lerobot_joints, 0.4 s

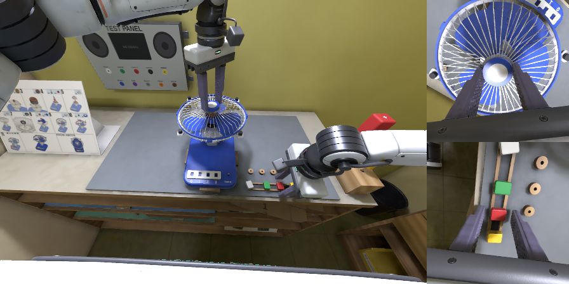R joints 101 57 -115 134 -106 73 -10, 356 -215 37, 16 0 -99, 99 0 16, 45. L joints 112 4 -104 57 -65 92 -84, 544 25 224, 0 0 -100, -71 71 0, 49. Torso joints 354. Camera 147 3 490, 65 3 -76, 4 -100 0
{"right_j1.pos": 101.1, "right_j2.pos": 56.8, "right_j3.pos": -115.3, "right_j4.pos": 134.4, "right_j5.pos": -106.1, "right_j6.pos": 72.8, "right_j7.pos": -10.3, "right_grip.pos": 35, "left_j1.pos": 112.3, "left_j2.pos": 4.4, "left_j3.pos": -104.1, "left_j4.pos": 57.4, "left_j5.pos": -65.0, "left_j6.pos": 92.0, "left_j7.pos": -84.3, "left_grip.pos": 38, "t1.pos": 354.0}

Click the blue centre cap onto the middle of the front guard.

{"right_j1.pos": 101.1, "right_j2.pos": 56.8, "right_j3.pos": -115.3, "right_j4.pos": 134.0, "right_j5.pos": -105.8, "right_j6.pos": 72.7, "right_j7.pos": -10.6, "right_grip.pos": 35, "left_j1.pos": 110.9, "left_j2.pos": 4.5, "left_j3.pos": -104.6, "left_j4.pos": 58.0, "left_j5.pos": -65.7, "left_j6.pos": 90.6, "left_j7.pos": -84.1, "left_grip.pos": 30, "t1.pos": 353.6}
